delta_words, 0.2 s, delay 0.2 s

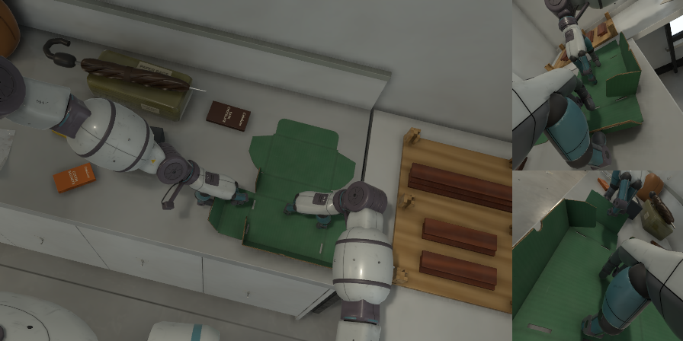R 268 1319 470, 0 100 1, -93 0 37, 52, tips 22 10 153, 22 111 155, 8 54 93. L 23 1281 495, 13 99 0, -99 13 -1, 26, tips 24 -27 132, 25 -92 135, 9 -54 93. Base. Camera 1342, 8 90 42, 100 -9 0

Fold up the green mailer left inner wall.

R right 1 down 16 near 2 tipnear 1 tipright 1 open 4t498495500i502499501m500500500 L left 45 down 26 away 12 tipright 9 open 2t500502502i500501500m500500500 B500500500
